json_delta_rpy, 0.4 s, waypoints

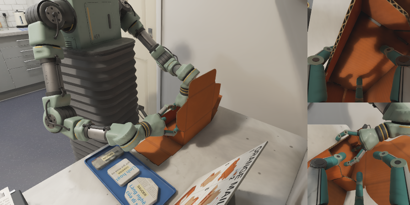R 480 -71 97, 26 95 -18, 87 -15 47, 70, tips 0 -43 146, 41 24 147, -31 21 146. L 491 51 18, -4 1 -100, 71 71 -2, 116, tips 0 66 147, 54 -31 147, -62 -33 146. Base. Camera 727 -672 538, -42 76 -49, 88 48 -1

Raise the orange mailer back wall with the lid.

{"right": {"position": {"x": -0.3, "y": 0.5, "z": -13.5}, "rotation": {"roll": 0.0, "pitch": 1.1, "yaw": -0.1}, "grip": 0.66, "thumb": {"thumb_x": 0.0, "thumb_y": -8.0, "thumb_z": 0.2}, "index": {"index_x": 0.3, "index_y": 0.1, "index_z": 0.0}, "middle": {"middle_x": -29.6, "middle_y": 0.6, "middle_z": -1.9}}, "left": {"position": {"x": -8.7, "y": 3.9, "z": 60.7}, "rotation": {"roll": 0.3, "pitch": 1.6, "yaw": 0.0}, "thumb": {"thumb_x": 0.0, "thumb_y": 1.6, "thumb_z": -0.6}, "index": {"index_x": 4.4, "index_y": -2.7, "index_z": -0.8}, "middle": {"middle_x": 4.0, "middle_y": 0.1, "middle_z": 0.4}}, "base": {"forward": 0.1, "left": 0.0, "turn_left": 0.0}}
